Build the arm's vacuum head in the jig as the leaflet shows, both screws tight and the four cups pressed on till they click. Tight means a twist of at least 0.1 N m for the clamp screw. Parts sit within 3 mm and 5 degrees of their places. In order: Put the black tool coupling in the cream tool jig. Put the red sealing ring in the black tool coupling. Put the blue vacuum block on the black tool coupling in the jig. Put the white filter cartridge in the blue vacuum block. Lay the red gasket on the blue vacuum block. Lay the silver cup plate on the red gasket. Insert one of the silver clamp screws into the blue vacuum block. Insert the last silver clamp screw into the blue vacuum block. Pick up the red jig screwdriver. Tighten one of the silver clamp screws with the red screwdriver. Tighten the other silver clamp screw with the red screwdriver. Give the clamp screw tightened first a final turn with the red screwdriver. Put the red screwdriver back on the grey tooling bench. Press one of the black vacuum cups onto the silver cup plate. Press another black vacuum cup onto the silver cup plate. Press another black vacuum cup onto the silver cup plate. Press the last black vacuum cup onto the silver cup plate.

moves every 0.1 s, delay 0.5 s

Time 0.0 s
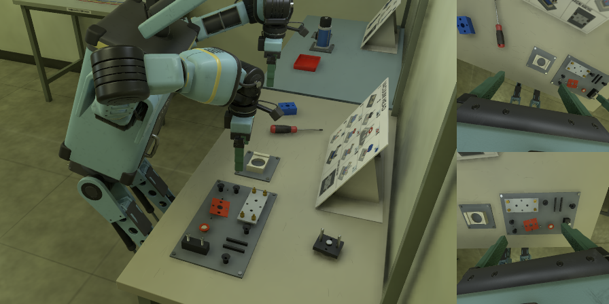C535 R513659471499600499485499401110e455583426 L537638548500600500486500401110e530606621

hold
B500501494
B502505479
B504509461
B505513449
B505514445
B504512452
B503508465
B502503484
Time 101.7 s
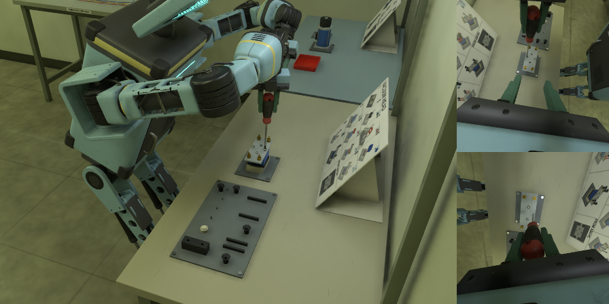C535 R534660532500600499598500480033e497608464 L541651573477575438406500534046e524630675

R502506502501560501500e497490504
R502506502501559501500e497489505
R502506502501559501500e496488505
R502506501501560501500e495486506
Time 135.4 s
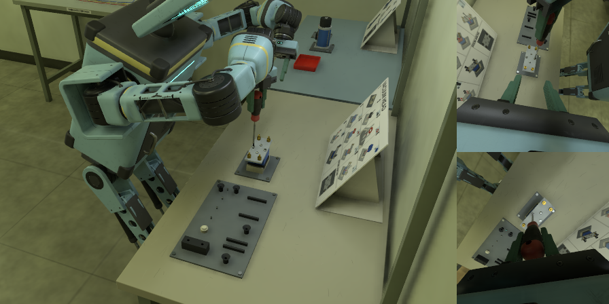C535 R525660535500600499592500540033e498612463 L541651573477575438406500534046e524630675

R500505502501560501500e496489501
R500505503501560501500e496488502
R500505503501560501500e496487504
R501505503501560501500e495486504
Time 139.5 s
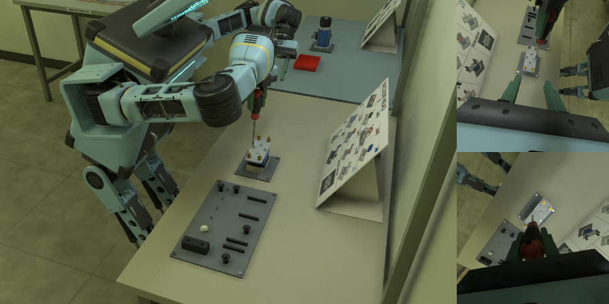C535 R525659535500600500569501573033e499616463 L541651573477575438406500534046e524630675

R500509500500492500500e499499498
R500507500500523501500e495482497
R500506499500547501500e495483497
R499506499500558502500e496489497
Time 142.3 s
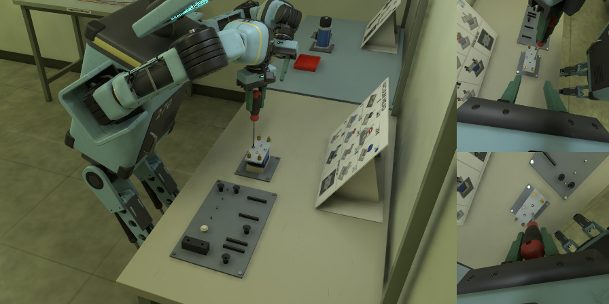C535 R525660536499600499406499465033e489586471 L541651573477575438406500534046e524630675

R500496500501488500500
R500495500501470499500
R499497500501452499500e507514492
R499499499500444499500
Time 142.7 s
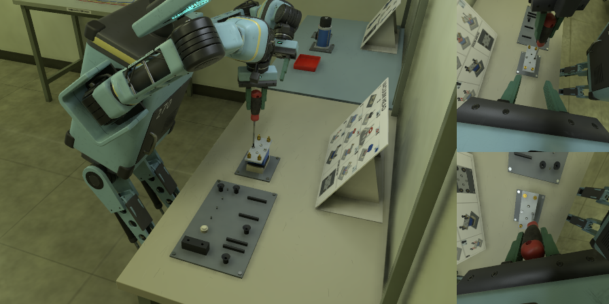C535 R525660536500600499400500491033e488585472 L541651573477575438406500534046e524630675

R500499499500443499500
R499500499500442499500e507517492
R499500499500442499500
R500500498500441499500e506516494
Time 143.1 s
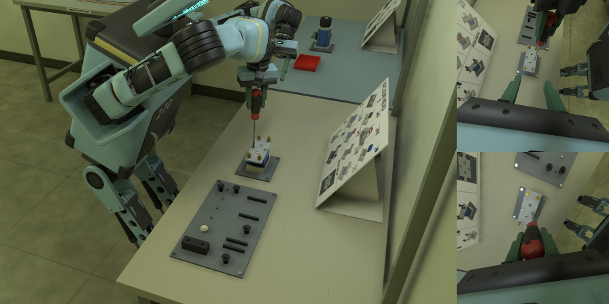C535 R525659536500600500409500459033e489589469 L541651573477575438406500534046e524630675

R500501498500442499500
R500501499500442499500e505514496
R501500499500442499500
R501500499500442498500
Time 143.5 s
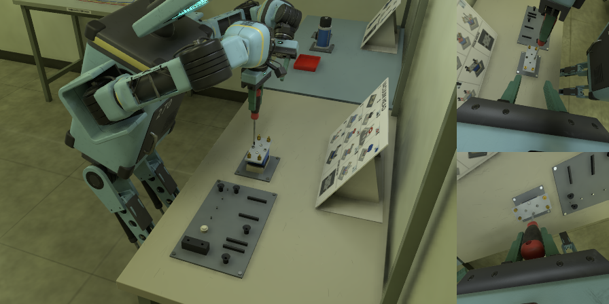C535 R524659536500600500473500404033e493597466 L541651573477575438406500534046e524630675

R501501499500442498500e504515496
R501500499500442499500
R501500499500442499500e504512500
R501499500500442499500
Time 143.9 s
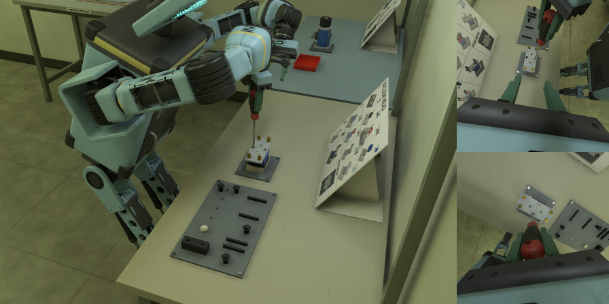C535 R524659536499600500558500418033e495603464 L541651573477575438406500534046e524630675

R501500500500442499500e504510502
R501501501500442499500
R501500501500441498500
R501501501500441498500e503510501
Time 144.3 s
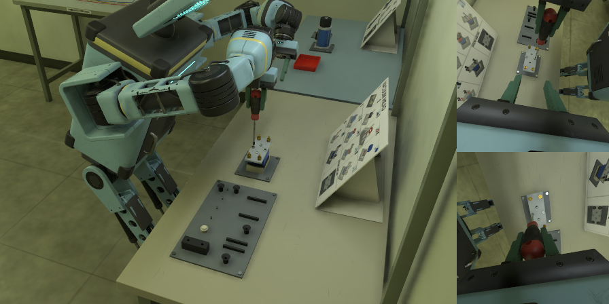C535 R525659535500600500600500492033e497610463 L541651573477575438406500534046e524630675

R501500501500442499500
R500500501500442499500
R500501501501445499500e502508501
R500505500500466500500
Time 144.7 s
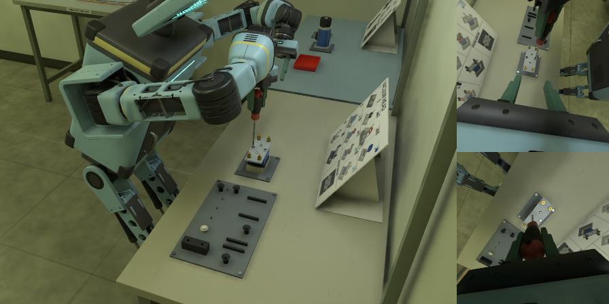C535 R525659535500600500569501572033e499615463 L541651573477575438406500534046e524630675

R500508500500493500500
R500507500500523500500
R499507499500547501500
R499506499500558502500e498494498
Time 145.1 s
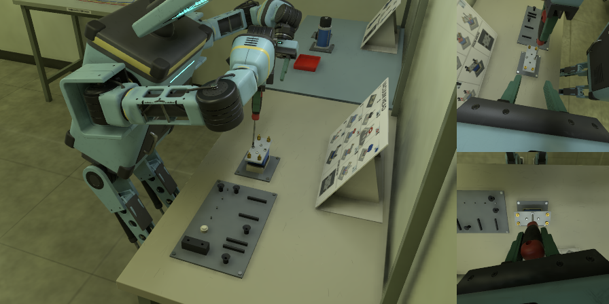C535 R526659536500600500489500599033e500619464 L541651573477575438406500534046e524630675

R499506499501560502500e497492497
R499506500501560502500e498493499
R499506500501560502500e497493497
R499506501501561502500e497492498
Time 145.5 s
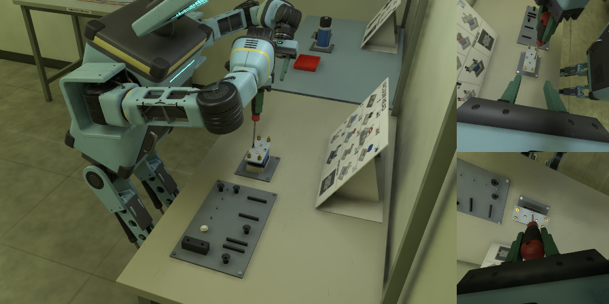C535 R526660536501600500494501600033e500619464 L541651573477575438406500534046e524630675

R499506501501561502500e497491499
R499506501501561502500
R499506501501560501500
R499506502501560501500e497490500
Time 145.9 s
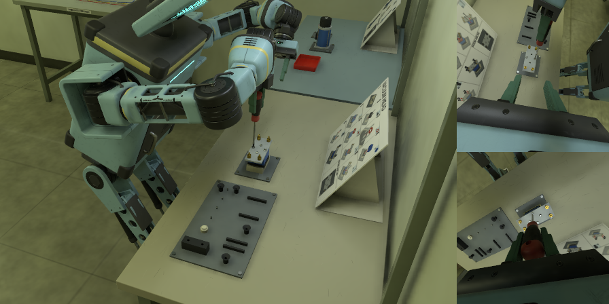C535 R525660535501600499574500568033e499614463 L541651573477575438406500534046e524630675

R499506502501560501500e496488501
R499506503501560501500e497490502
R500506503501560501500e496488502
R500506503501560501500e496488503
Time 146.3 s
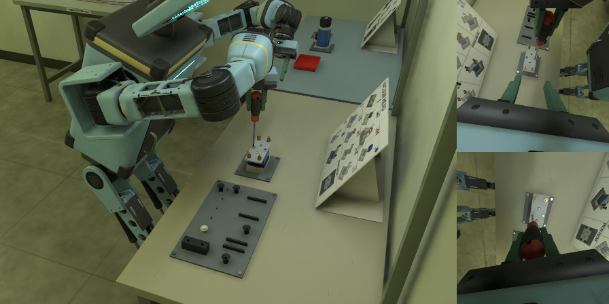C535 R525660535500600499599500484033e497609463 L541651573477575438406500534046e524630675

R500506503501560501500e496488503
R501506502501561501500e495487503
R501506502502560501500e495487504
R501506502501561501500e495487505
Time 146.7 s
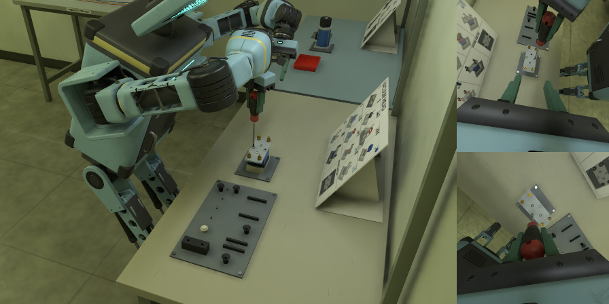C535 R524660535500600499549499413033e495603464 L541651573477575438406500534046e524630675

R502506502501560501500e494485506
R502506502501560501500e494485507
R502506502501556500500e494485508
R501506501501536500500
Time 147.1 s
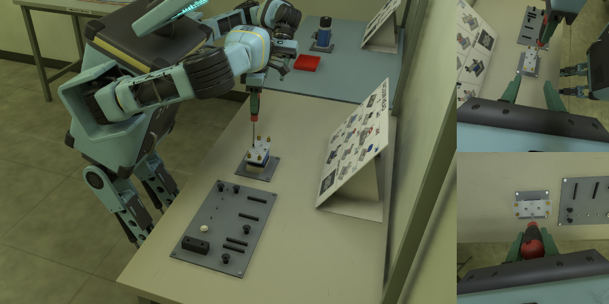C535 R524660536500600499462499407033e493596466 L541651573477575438406500534046e524630675

R501506500501514500500
hold
hold
R500500501501496500500
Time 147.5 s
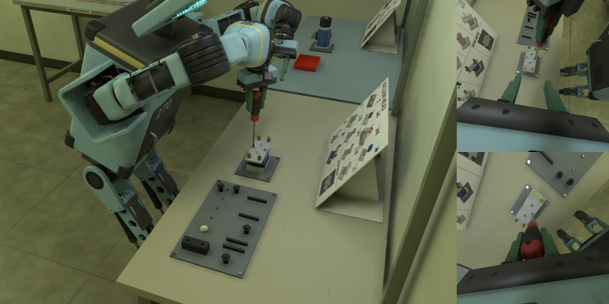C535 R525660536499600499404499470033e490589470 L541651573477575438406500534046e524630675

R500496501501488500500
R500495500501470499500
R499497499501452499500e505513492
R498500499500443499500
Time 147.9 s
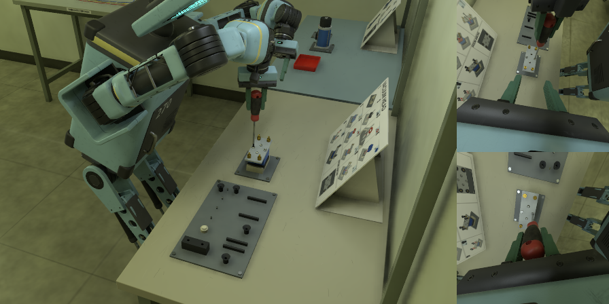C535 R525660536500600499400500491033e490588470 L541651573477575438406500534046e524630675

R499500499500442499500
R500500499500442499500e506516494
R500500499500442499500
R500500499500442498500
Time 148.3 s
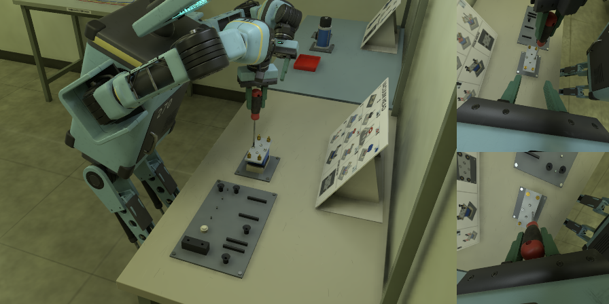C535 R525659536500600500409500459033e491592468 L541651573477575438406500534046e524630675

R500500498500442498500e505514496
R500500498500442499500
R500500499500442499500
R500502499500442499500e506515499
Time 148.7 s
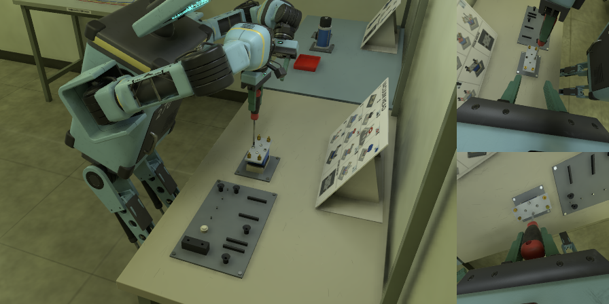C535 R525659536500600500474500404033e494599465 L541651573477575438406500534046e524630675

R501500499500442499500
R501500499500442498500e503509500
R501500500500442498500
R501500500500441499500
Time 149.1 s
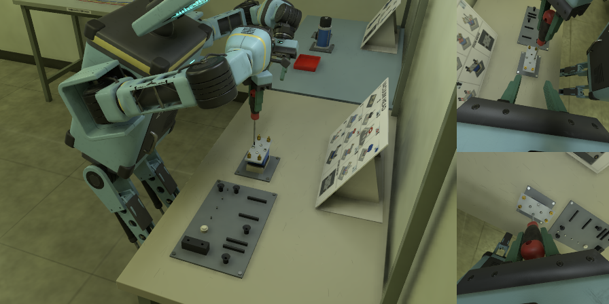C535 R525659535500600500557500418033e496607463 L541651573477575438406500535046e524630675

R501501500500442499500e504512501
R502500501500442498500
R501500501500441498500
R501499501500442499500e503509502
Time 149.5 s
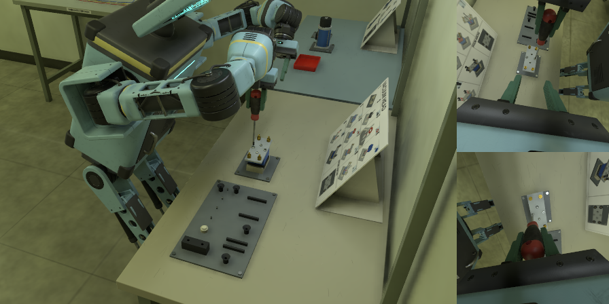C535 R525659535500600500600500492033e498611463 L541651573477575438406500534046e524630675

R501500500500442499500
R500500501500441499500e502507502
R500502501500445499500
R500505501500467499500
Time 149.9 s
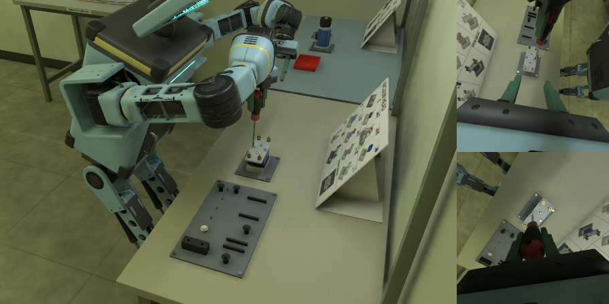C535 R525659535500600500569500572033e500617463 L541651573477575438406500534046e524630675

R499509501500492500500e500501499
R499507500500523501500e496485497
R500507499501547502500e495484496
R500506499501558502500e496489497
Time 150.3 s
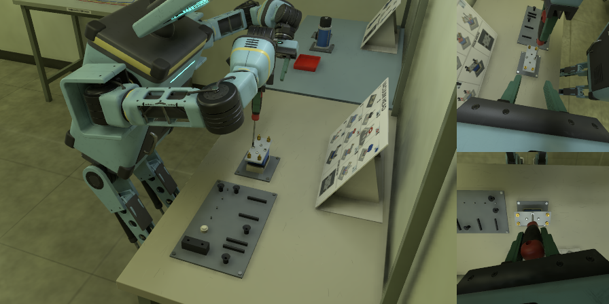C535 R526659536500600500489500599033e500620464 L541651573477575438406500534046e524630675

R499506499500560502500e497492498
R499506500500561502500e498494499
R499506500501560502500e498493500
R498506500501557502500e497493498
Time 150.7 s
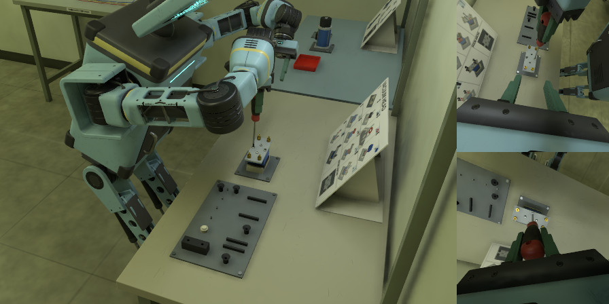C535 R526660536501600500494500600033e499616463 L541651573477575438406500534046e524630675

R498506501501554501500
R499506501501555502500
R499506502501558502500
R499506502501560502500
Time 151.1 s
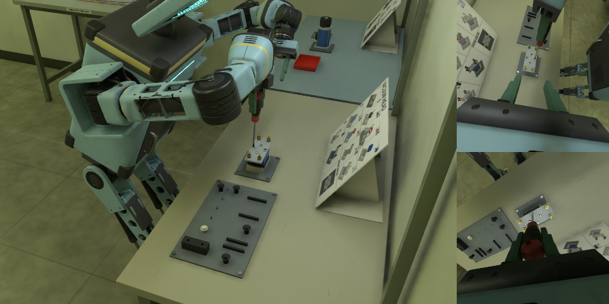C535 R525660535500600499574500567033e498611463 L541651573477575438406500534046e524630675

R499506502501560501500
R499506502501561501500e496489501
R500506503501561501500e495486502
R500506503501560501500e496487504
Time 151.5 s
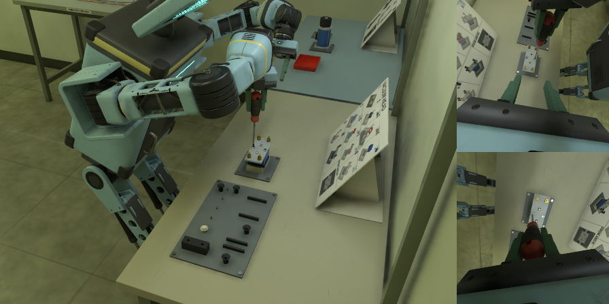C535 R525660535500600499600500491033e497608463 L541651573477575438406500534046e524630675

R500506503501561501500e496488504
R501506503502560501500e495486505
R501506502502560501500e495486506
R501506502501560501500e495487505
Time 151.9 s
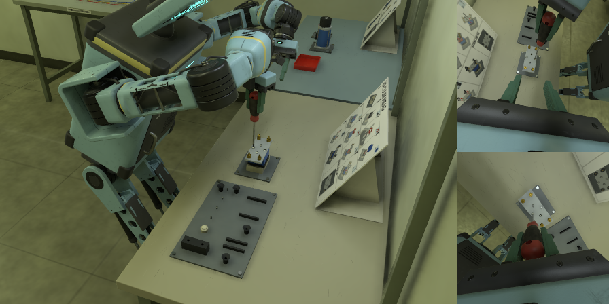C535 R524661535500600499555499416033e495602464 L541651573477575438406500534046e524630675

R501506502501560501500e494485507
R502506502501560501500e493484508
R502506502501560501500e493485508
R501506501501543500500e496490507
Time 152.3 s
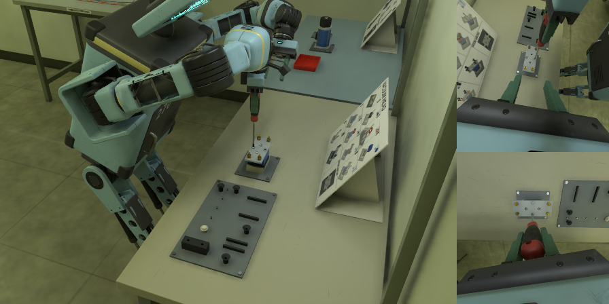C535 R524661536500600499469499405033e492595467 L541651573477575438406500534046e524630675

R501506501501519500500e498496503
Re501501501
R501506501501501500500
hold
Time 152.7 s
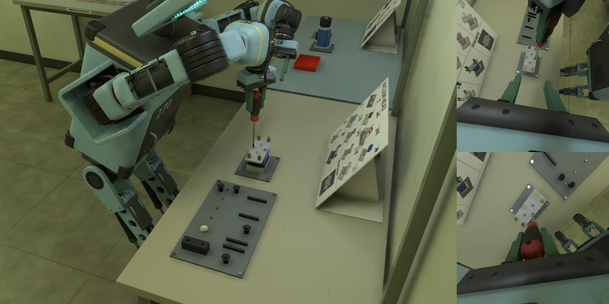C535 R525661536499600499407499464033e489588471 L541651573477575438406500534046e524630675

R500506500
R500502500501497500500
R500497500501492500500
R500495500501476500500
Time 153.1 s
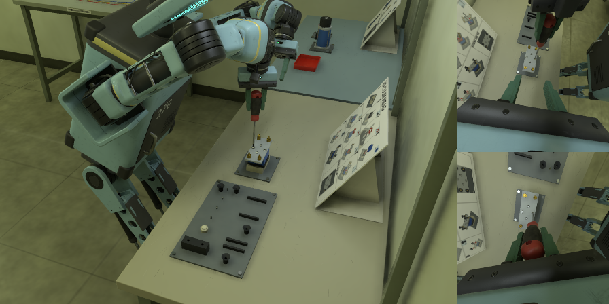C535 R525661536500600499400500491033e488586472 L541651573477575438406500534046e524630675

R499496500500457499500e506513492
R499499500500446499500e507515492
R499500500500442499500
R500500499500441499500e507518491
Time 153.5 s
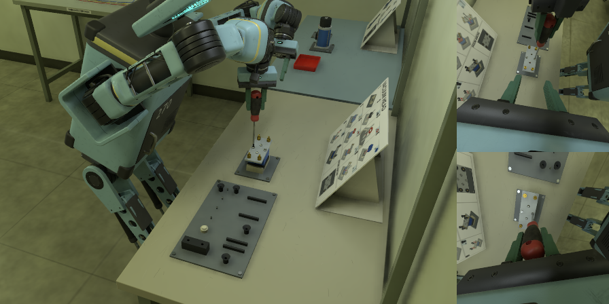C535 R525661536500600499401500487033e489587471 L541651573477575438406500534046e524630675

R500500498500442499500
R500500498500442499500e506516494
R500501499500442499500
R500500499500442499500e505515496
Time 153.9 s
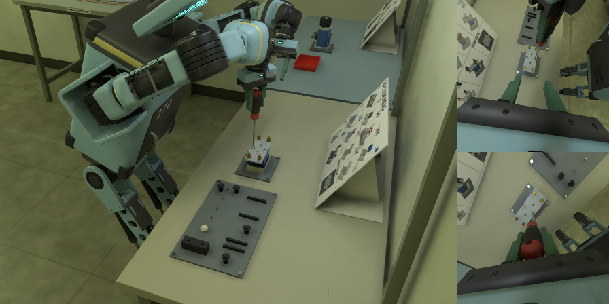C535 R525659536500600500429500429033e492593467 L541651573477575438406500534046e524630675

R500501498500442499500
R500500499500441499500e505514498
R501499499500442499500
R501500499500442498500e504512498
